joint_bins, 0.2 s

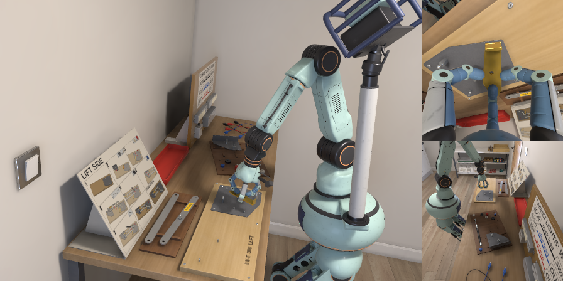R joints -35 10 131 -26 31 25, 309 181 78, 14 -8 -99, 85 53 8, 27, tips 0 -24 133, 19 12 133, -15 9 130. Torso joints 268. Base. Camera 247 1396 784, 15 -91 -38, -98 -20 9

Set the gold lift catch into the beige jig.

123 137 128 118 121 133 20 128 128 128 128 128 128 128 128 128 128 128 128 128
